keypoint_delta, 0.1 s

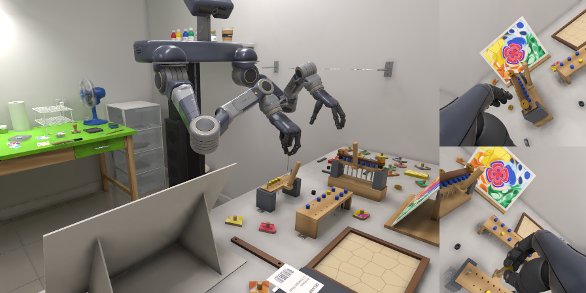R 244 319 971, 0 100 -1, 72 -1 -69, 2, tips 16 39 124, 24 56 125, 6 57 125, -10 42 56, -22 41 51. L 430 260 1145, 0 100 0, -71 0 70, 96, tips 15 12 123, 21 -106 124, 4 -106 125, -13 -107 122, -28 -104 102. Base. Camera 509, 0 29 96, 100 1 0

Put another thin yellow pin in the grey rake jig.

R488523513501499497495500504t501510496i498494498m500494497r500500501l500500500 L500500500 B500500500
